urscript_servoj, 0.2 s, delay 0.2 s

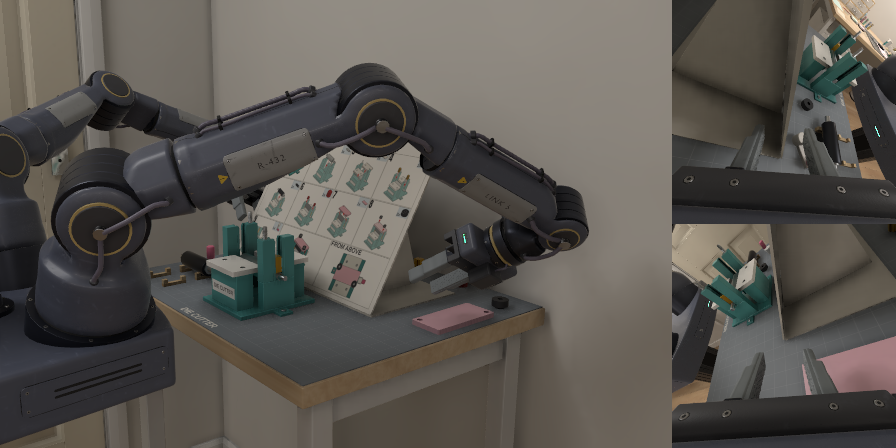R joints 31 59 -2 50 24 103 -101, 507 -338 75, -22 82 -53, 86 -9 -50, 44. L joints 22 68 25 47 6 96 -84, 558 160 77, -38 -75 -54, -87 9 49, 44. Torso joints 502. Base. Camera -352 -1029 422, 67 70 -23, 72 -69 1
servoj([0.5479, 1.0265, -0.0381, 0.8749, 0.4210, 1.7982, -1.7649]) # right
rq_move(154) # right
servoj([0.3822, 1.1905, 0.4314, 0.8241, 0.0975, 1.6681, -1.4620]) # left
rq_move(152) # left
set_torso([0.502])
set_base([0.000, 0.000, 0.0000])

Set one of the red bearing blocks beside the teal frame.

servoj([0.3704, 1.1825, 0.4353, 0.8583, 0.1036, 1.6344, -1.4507]) # left
set_base([0.000, 0.000, 0.0001])
